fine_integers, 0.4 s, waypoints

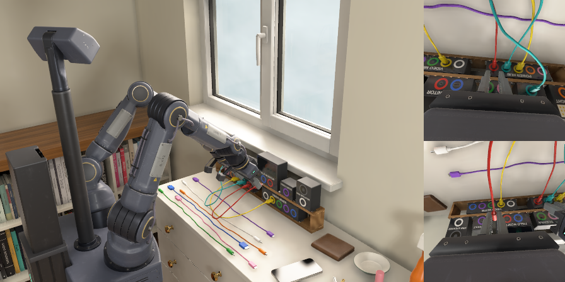R 568 -149 149, 54 0 -84, 0 100 0, 10. L 616 28 99, 55 0 -84, -1 100 0, 18. Base. Camera -311 -1281 927, 48 79 -39, 84 -54 -4
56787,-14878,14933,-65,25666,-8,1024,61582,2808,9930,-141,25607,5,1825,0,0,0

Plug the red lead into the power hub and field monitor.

61005,-11053,12964,-69,25668,-9,0,58384,5941,14127,-2846,25519,836,1824,-3,1,1
